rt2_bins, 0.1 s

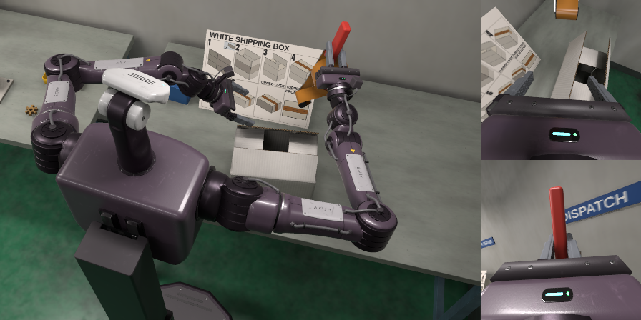R 645 -314 553, 88 36 32, 43 -88 -19, 22. L 530 -106 333, 34 -69 -64, -90 -44 0, 110. Base. Camera -476 -385 1639, 52 15 -84, 32 -95 3

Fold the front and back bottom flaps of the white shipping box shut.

0 128 128 128 128 128 128 255 128 128 128 128 128 128 0 127 125 118
